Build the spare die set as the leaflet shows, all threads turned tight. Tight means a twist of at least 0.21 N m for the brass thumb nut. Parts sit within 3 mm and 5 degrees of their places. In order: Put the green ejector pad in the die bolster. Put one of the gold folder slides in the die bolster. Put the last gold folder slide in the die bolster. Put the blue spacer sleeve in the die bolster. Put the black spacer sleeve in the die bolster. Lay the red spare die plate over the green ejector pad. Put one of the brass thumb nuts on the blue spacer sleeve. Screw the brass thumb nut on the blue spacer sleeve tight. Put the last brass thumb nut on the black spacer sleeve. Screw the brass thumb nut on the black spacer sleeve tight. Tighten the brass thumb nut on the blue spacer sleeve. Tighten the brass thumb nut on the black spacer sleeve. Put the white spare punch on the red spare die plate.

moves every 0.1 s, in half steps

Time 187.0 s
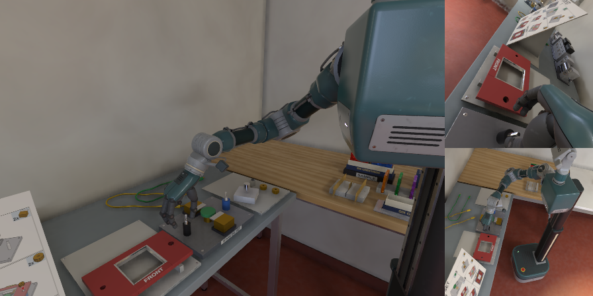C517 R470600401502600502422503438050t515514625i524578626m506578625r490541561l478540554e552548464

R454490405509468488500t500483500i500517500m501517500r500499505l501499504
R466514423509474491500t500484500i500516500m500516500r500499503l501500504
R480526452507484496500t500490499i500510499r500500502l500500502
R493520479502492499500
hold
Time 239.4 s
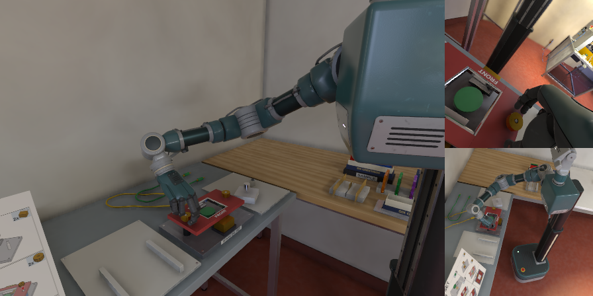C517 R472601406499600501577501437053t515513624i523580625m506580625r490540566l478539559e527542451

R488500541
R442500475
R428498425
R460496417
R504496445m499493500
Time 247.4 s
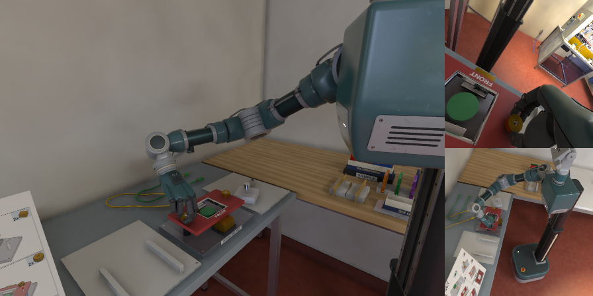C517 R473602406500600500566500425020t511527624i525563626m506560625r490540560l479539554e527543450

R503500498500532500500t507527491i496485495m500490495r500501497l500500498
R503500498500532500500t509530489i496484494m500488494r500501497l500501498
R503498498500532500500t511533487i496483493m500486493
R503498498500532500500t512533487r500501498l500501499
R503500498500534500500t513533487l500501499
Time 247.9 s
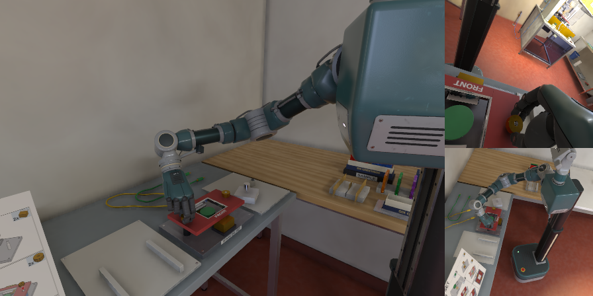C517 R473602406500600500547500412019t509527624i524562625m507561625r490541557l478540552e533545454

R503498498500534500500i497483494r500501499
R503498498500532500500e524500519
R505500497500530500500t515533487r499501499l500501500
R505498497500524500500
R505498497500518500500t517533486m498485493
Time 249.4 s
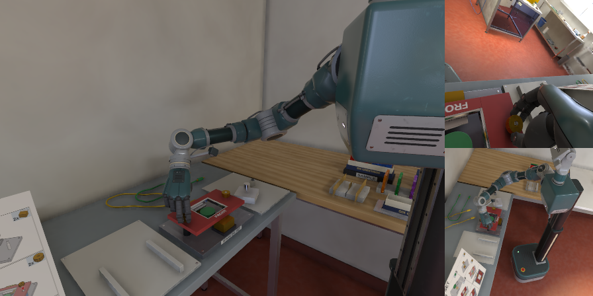C517 R472602406500600500504500400019t509527624i526561625m506561625r490543556l478542551e543547460

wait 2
Rt512535485
hold
Rt508522493i496489496m500491496
R503498496t501504499i499498499m500498499
Rt500499500i500501500m500501500
Rt501499500i501501500m500501500
Rt501499500i500502500m500502500
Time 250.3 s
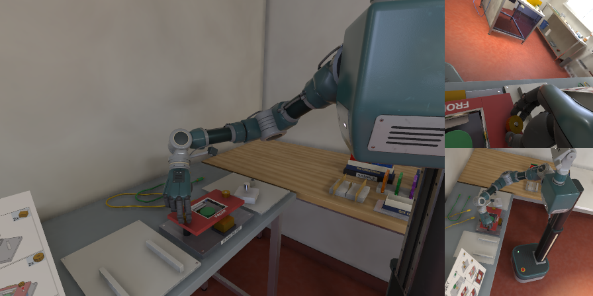C517 R473602406500600500507500400026t517523625i526563626m506563625r490543556l478542551e542547459

Rt501499500i500503500m500502500
R501498497t500495499i500508500m500508500r500499502l500499502
R501496497t499490499i499512500m500513500r500499504l500499503
R503486501500498500500t498493500i499511500m500512500r501497505l501498506
R509464509500492500500t498497500i499507500r500499506l501499504
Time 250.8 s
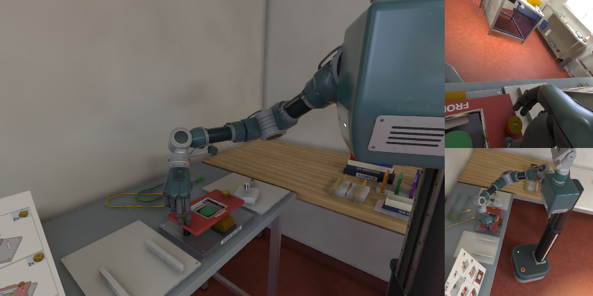C517 R473601406500600500508500400046t517515624i525576626m506576625r490541560l478540554e542547459

R526450527500486500500i499503500m501503500r500500504l500500502
R554456559500476500500t499501500r500501503l500500502
R578472587502468499500r500500502
R590490601502464499500r500500502
R590504601502464499500l501500501
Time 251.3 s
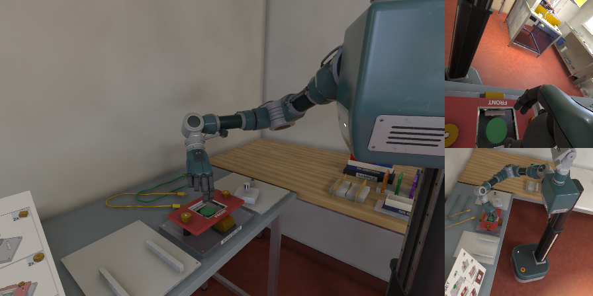C517 R489593425499600500531500405049t515515624i524578626m507578625r490541565l478540558e553540469

R590516599501464497500r500500501
R578528587499468498500
R554544557499478498500l500499501e533488514
R529546527502488499500
R509530509
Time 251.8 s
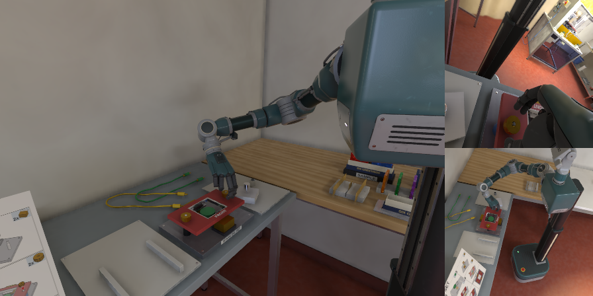C517 R502601441500600500550500413049t515515624i524578626m507578625r490540566l478539559e564536475

hold
hold
hold
Rt500505500i500495500m500495500
hold
Rt500505500i500495500m500495500
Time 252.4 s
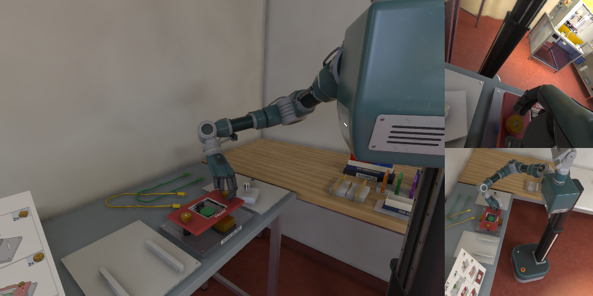C517 R502602441500600500550500413041t515519624i524575626m507575625r490540566l478539559e564536474

Rt500504500i500494500m500495500
Rt500504500i500494500m500495500
Rt500504500i500494500m500495500
Rt500504500i500494500m500495500
Rt500504500i500494500m500495500
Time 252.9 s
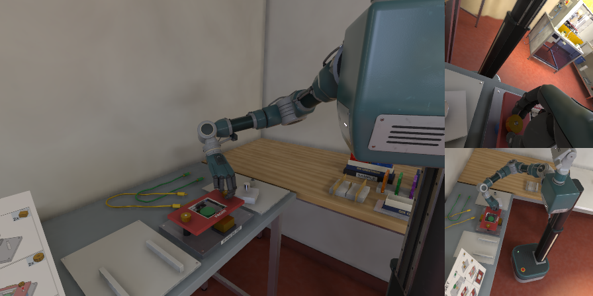C517 R502602441500600501550500413028t515524624i524566626m507567625r490540566l478539559e564536474

Rt500499500i500494500m500495500
Ri500499500m500495500
Rm500494500
Rt500506499i499494498m500498499
Rt501517496i498489497m499494496r500500498l501501498
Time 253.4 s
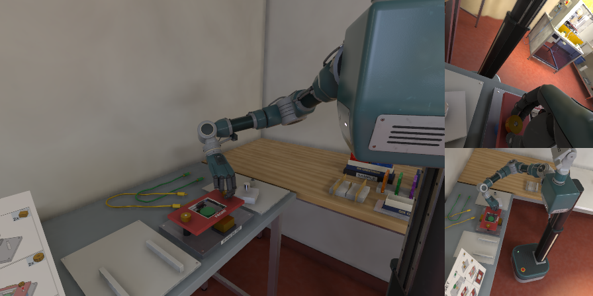C517 R502602441500600500550500413025t515523624i524564626m507562626r490540566l478539559e564536474

Rt502525493i498485495m499490494r500500497
Rm499489495r500500497l501500497
Rr500500497l500500498
Rr500500497l500500498
Rm500490496r500500497l500500498
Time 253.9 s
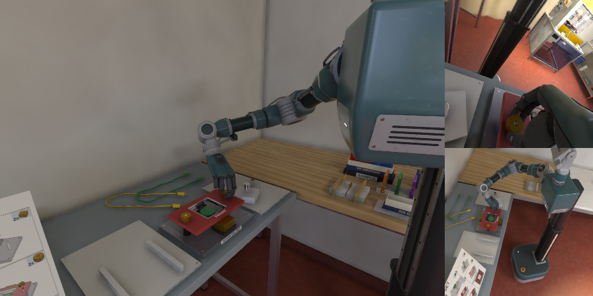C517 R502602441500600500550500413021t515526624i525562626m506561625r490540562l479540556e564536474

hold
Rr500501497l500501498
hold
Rr500501497l500501498
hold
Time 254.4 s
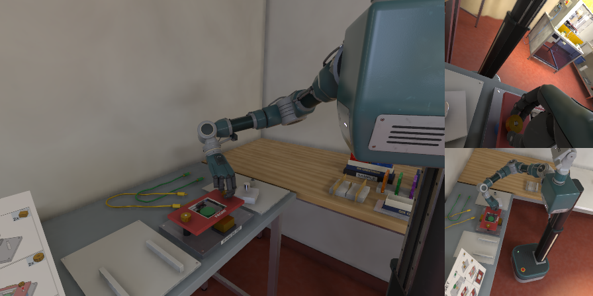C517 R502602441500600500550500413021t515526624i525562626m506561625r490541558l478541553e564536474

hold
Rr499501499l500501499
hold
R502498499500504500500
R502498499500514500500
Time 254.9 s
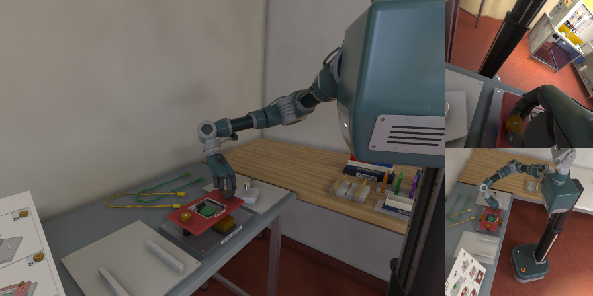C517 R502602441500600500549500413021t515526624i525562626m506561625r490542556l478542551e564536474

R502498499500526500500
R502498499501532502500t504522493i496486495r500501500
R502498499501532502500t505524493i496485495
R502498499500532500500t506527491i496483494m499488495
R502498499500532500500t505530489i497482493m499487494
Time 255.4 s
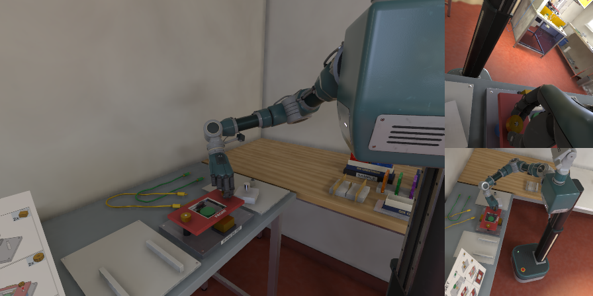C517 R502602441500600500526500403021t514526624i524562626m506562625r490543556l478542551e570535476

R502498499500532500500t505532488i497481493m499486494
R502498499501532502500
R503498496501532502500t506531488
R503498496501532502500
R503498496500532500500
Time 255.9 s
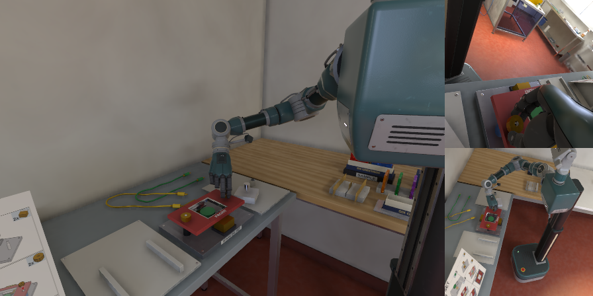C517 R502602441500600500499500400021t514526624i524562626m505561625r490543556l478542551e576533478

R503498498500532500500
R503498498500532500500
R503498496500530500500
R503498496500530500500
R504498495500532500500
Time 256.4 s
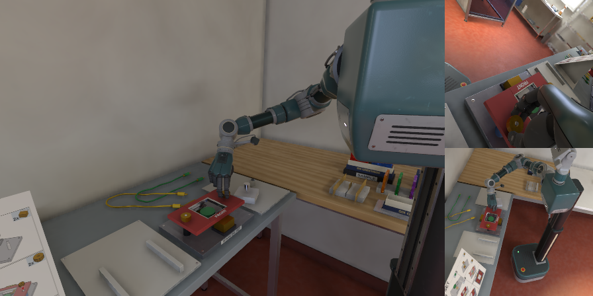C517 R502602441500600500472500404021t513526624i524562626m505562625r490543556l478542551e582531479

R504498495501532502500
R504498495501532502500
R504498495500532500500
R504498495502532499500
R503498496502532499500
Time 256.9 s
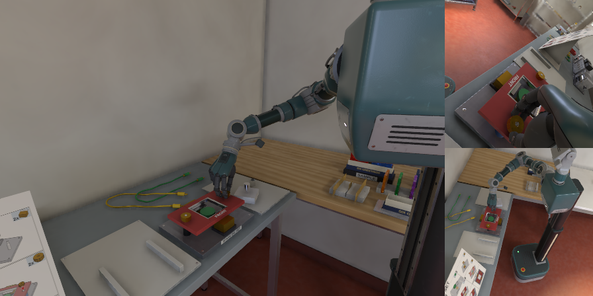C517 R502602441500600500447500415021t512527624i524562626m505562626r490543556l478542551e588527480

R503498496500532500500t510531488i497481492m501485493
R503498496500532500500
R503498494500528500500
hold
Rt512532488
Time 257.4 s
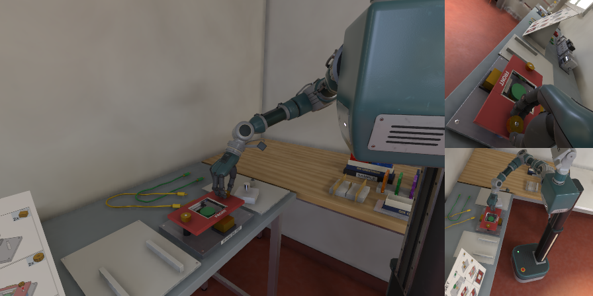C517 R502602441500600500429500430020t511526624i525561625m508563626r490543556l478542551e591524480

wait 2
R504496495t509520494i497489496m498490496
Rt501503499i499498499m500498499
Rt500499500i500501500m500501500
R504498495502496499500t500499500i500501500m501501500
R503500496502472499500t501499500i500502500m500501500
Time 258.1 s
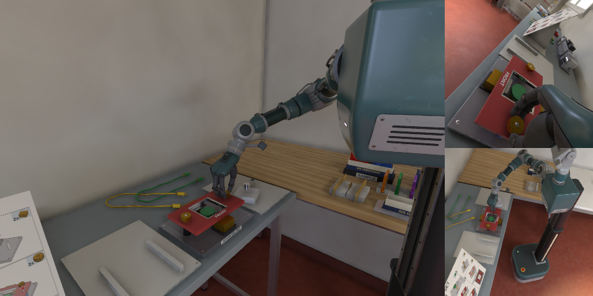C517 R503601441500600500430500428025t510524624i526563626m508565626r490543556l478542551e591524480

R501502497502444499500t501498500i500502500m500502500e469520497
R499500498499428498500t502494500i500509500m500507499r500499502l500499502
R499500498499424498500t503490500i499513500m499513498r500497504
R501498497500424500500t503492500i499512500m499511499r500498506l501498505
R501498497500424500500t502496500i499507500m499506500r500499505l501499504
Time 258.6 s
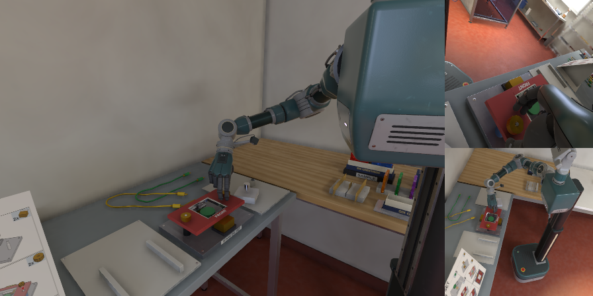C517 R502602441500600500485500401048t514515624i525577626m507578625r490540561l478540555e581531479

R501498497500424500500i499503500r500500504l500500503
R501500497500424500500t501501501l500500502
R501500497502424499500r500500502
R501500497502428499500t501501500r500500502l501500501
R501498497501452497500l501500501
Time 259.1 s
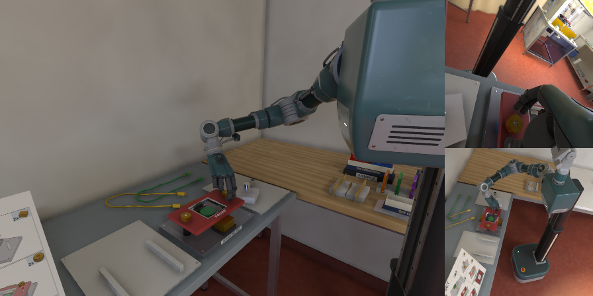C517 R502602441499600500547500412048t515516624i524578626m506579625r490540565l478540558e566537475

hold
R503498498500498500500l500499501
hold
hold
R501500497t500505500i500494500m500495500
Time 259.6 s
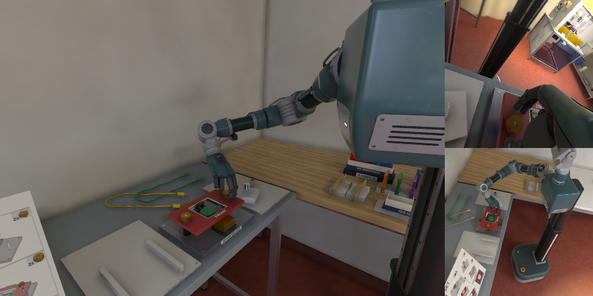C517 R502602441500600500550500413048t515516624i524578626m506579625r490540566l478539559e564537474

R501502497
Ri500494500m500495500
Rt500504500i500494500m500495500
Ri500494500m500495500
Rt500504500i500494500m500495500
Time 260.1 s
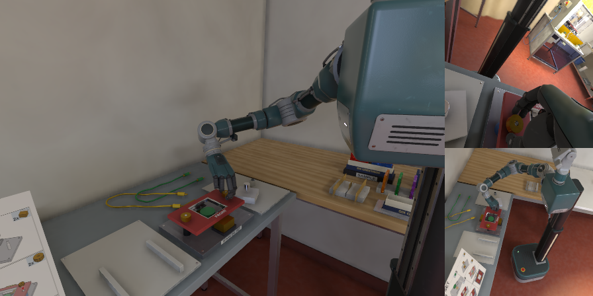C517 R502602441500600500550500413031t515522624i524567626m506570625r490540566l478539559e564537474

Rt500504500i500494500m500495500
Rt500504500i500494500m500495500
Rt500499500i500498500m500495500
Rm500495500
Rm500495500
Rt500507499i499494499m500498499
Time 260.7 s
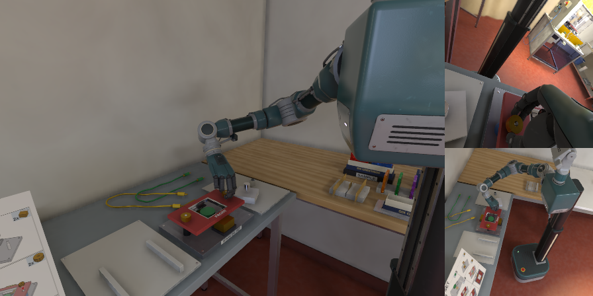C517 R502602441500600500550500413025t515524624i524563626m506562626r490540566l478539559e564537474

Rt501519495i498488496m500493496r500500498l501500498
Rt503530490i497483494m499487493r500500497
R502498499500506500500t502524493i498486495m499489495r500500497l501501497
R502498499500518500500t502522494m499490496r500500497
R502498499502528499500r500500497l501500498
R502498499503532501500r500500497l500500498e522488511
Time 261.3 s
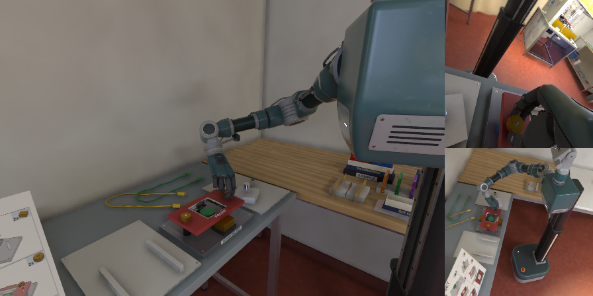C517 R503602441500600500541500409021t513526624i525562626m506562625r490540562l479540556e566537475

R502498499501532502500t505523493m500489495r500500497l500500498
R502498499501532502500t507526491i496485494m500487494r500501497l500500498
R502498499500532500500t508529490i496484494m500485493r500501497l500501498
R501498497500532500500t510530489i496483494l500501498
R501498497500532500500r500501498
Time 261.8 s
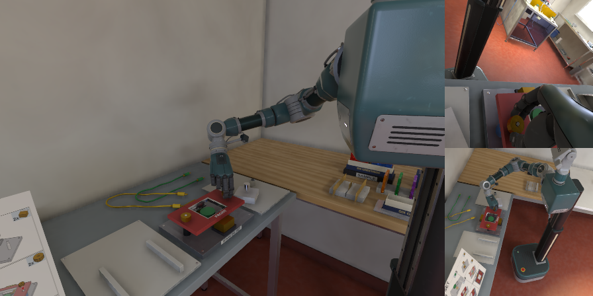C517 R503602441500600500515500401021t510527624i524561625m507563625r490541557l478541552e573535477

R502498499501532502500t511531489l500501499
R502498499501528502500
R502498499500522500500t513531488r500502499
R502498499500516500500
R502498499500512500500
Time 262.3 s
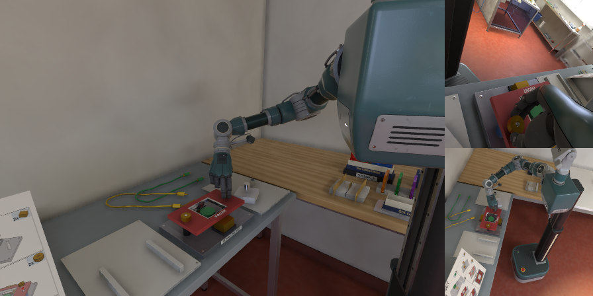C517 R503602441501600500494500400021t509527624i524561626m507563625r490543556l478542551e577533478

R502498499501512502500t515531488i496483493m498483492
R501498497501512502500
R501498497500512500500
R501498497500500500500t516531488
hold
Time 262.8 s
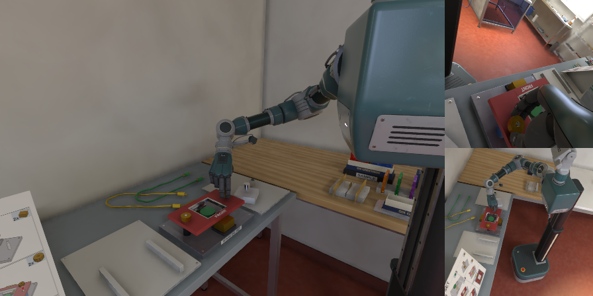C517 R503602441500600500488500401021t510527624i523562626m505563625r490543556l478542551e579532478

hold
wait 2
Rt514530489m500485493
Rt507515496i499492497m500493497
Rt499500500i500501500m499500500
Rt500499500m500501500
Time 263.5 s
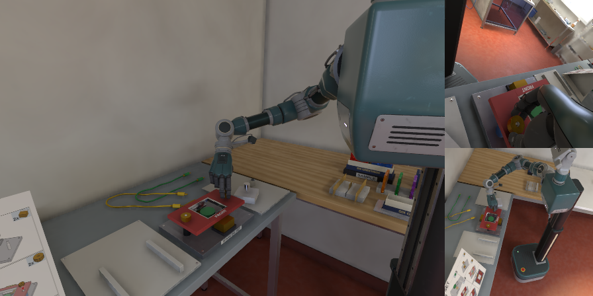C517 R503602441500600500489500401024t511525624i524563626m505564625r490543556l478542551e579532478

Rt500499500i499501500m500501500
Rt501499500i499502500m500502500
Rt501497500i500503500m500503500
R503496498t502493500i500511499m500508500r500499502l500499501
R503492496t503490500i500514499m501512500r500498506l501498505
R494472490500496500500t502494500i500510500r500498504l500499504
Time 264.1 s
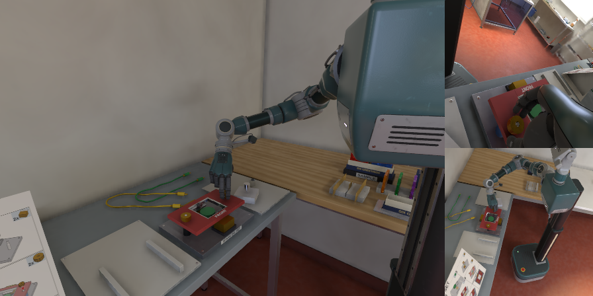C517 R503601441500600500489500401042t513517624i523574625m505573626r490542558l478540553e579532478

R482452476500492500500r500497504l500499503
R453450444500484500500t501500500r500498504l500500502
R427466415500478500500
R411486394500474500500l501500502
R410500392500474500500r500501502l501499503
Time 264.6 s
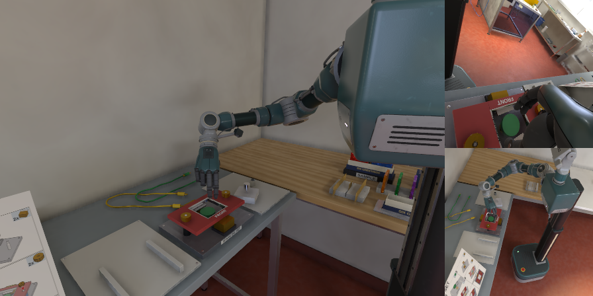C517 R490593426500600500503500400049t515515624i523579626m506578625r490539564l478540557e563538473

R413512393501474502500e377534436
R419522403501476502500
R442536429501482502500
R470548459500488500500
R491536484
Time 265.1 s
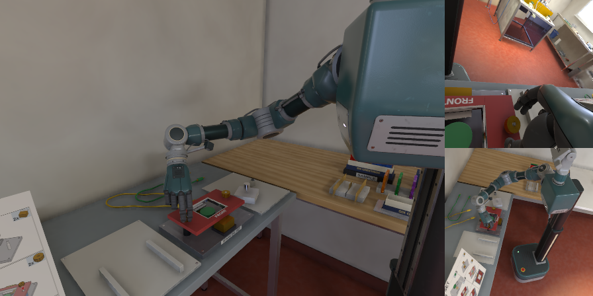C517 R473600406500600500521500402049t515515624i523579626m506578625r491540566l479539559e539545458

hold
hold
hold
hold
Rt500505500i500494500m500495500
hold
